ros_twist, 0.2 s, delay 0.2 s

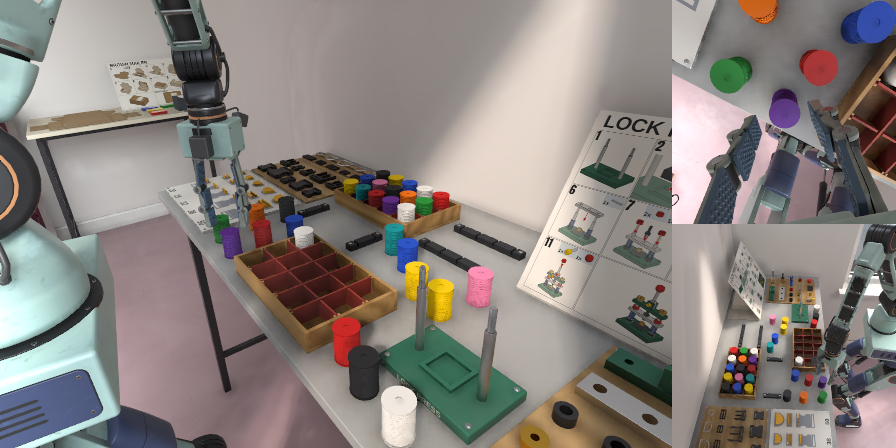R 299 297 865, 0 0 -100, 78 -63 0, 56. Base. Camera 168 -449 1184, 39 81 -43, 89 -46 -5

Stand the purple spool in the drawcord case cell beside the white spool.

twist: {linear: {x: 0.001, y: 0.001, z: -0.034}, angular: {x: 0.00, y: 0.00, z: 0.00}}
gripper: {position: 0.056}
cmd_vel: {linear: {x: 0.000, y: 0.000}, angular: {z: 0.00}}
